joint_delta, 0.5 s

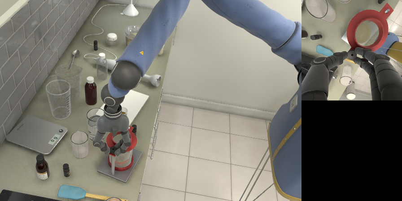R joints 117 3 -122 92 -59 26 -23, 762 125 1078, -1 0 -100, -93 -37 1, 16, tips 0 -22 175, 15 18 178, -15 15 177. Torso joints 773. Base. Camera 559 892 2022, 8 -75 -66, -98 -18 8

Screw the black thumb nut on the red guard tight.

R483510522497476484631485t500504499i500494499m500496499 B500500500
